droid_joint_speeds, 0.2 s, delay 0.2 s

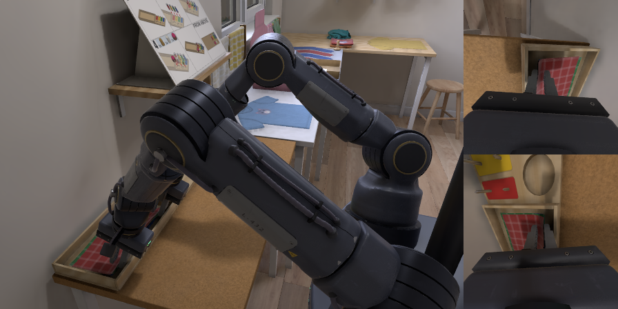R joints -23 61 -22 80 -7 22 103, 632 -94 794, 37 3 -93, -92 -8 -38, 13. L joints -14 58 -5 84 -48 28 -35, 615 101 796, 37 3 -93, 92 8 37, 13. Torso joints 483. Base. Camera 147 531 1405, 33 -80 -50, -93 -37 -1

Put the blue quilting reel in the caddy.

[-0.09, -0.17, -0.04, 0.13, 0.00, 0.06, 0.01, 0.88, -0.06, -0.23, 0.04, 0.15, 0.04, 0.11, -0.02, 0.88, 0.000, 0.000, 0.000, 0.00]
